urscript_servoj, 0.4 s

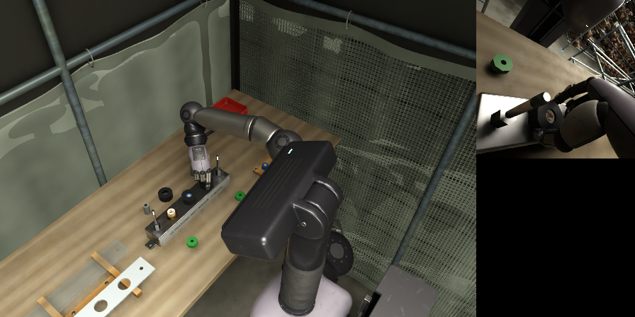R joints 118 38 50 58 -30 -107 -126, 496 -232 61, 0 1 -100, -76 65 1, 23, tips 14 15 104, 15 64 105, 5 38 53, -8 36 47. Torso joints 648. Base. Camera -95 355 977, 44 -55 -71, -79 -62 -1
servoj([2.0556, 0.6696, 0.8754, 1.0141, -0.5313, -1.8699, -2.1913])
rq_move(183)
set_thumb([0.014, 0.015, 0.104])
set_index([0.015, 0.064, 0.105])
set_middle([0.005, 0.038, 0.053])
set_ring([-0.008, 0.036, 0.047])
set_torso([0.648])
set_base([0.000, 0.000, 0.0000])

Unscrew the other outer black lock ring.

servoj([2.1030, 0.7428, 0.8495, 1.0990, -0.4913, -1.7439, -2.0022])
rq_move(224)
set_thumb([0.014, 0.014, 0.104])
set_index([0.016, 0.065, 0.105])
set_middle([0.005, 0.037, 0.054])
set_ring([-0.008, 0.035, 0.047])
